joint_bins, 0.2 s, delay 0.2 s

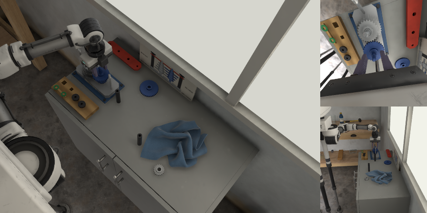R joints -87 88 88 111 -89 -93 68, 637 246 118, 0 -1 -100, 100 -3 0, 37. Torso joints 657. Base. Camera 292 -294 1081, 37 25 -90, 67 -73 7

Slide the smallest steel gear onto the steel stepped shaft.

132 135 119 143 116 124 107 87 128 128 128 128
